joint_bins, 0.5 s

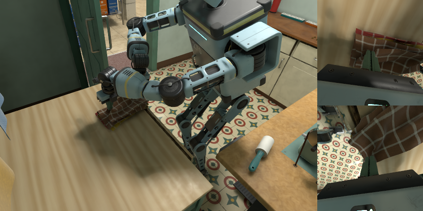R joints 93 27 -94 109 62 -90 -17, 423 -101 230, 9 -12 -99, 98 20 7, 2. L joints 90 2 -76 54 67 -79 -15, 593 -12 232, 7 -13 -99, -91 -41 -1, 1. Torso joints 440. Base. Camera 649 806 974, -27 -68 -68, -94 34 4

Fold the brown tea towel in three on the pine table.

131 117 118 118 126 115 120 0 125 127 130 124 127 137 126 0 128 128 128 128
